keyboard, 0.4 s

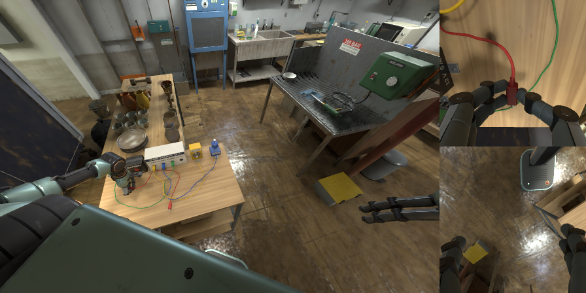R 392 335 69, 0 100 0, -95 0 31, 126, tips 0 -75 146, 12 74 147, -12 74 147. L -468 730 325, -14 99 -3, 22 0 -98, 9, tips 0 12 144, 12 -14 146, -12 -13 146. Base. Camera 824, 0 77 64, 100 0 0

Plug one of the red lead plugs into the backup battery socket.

L> a6 w24 e30 x9
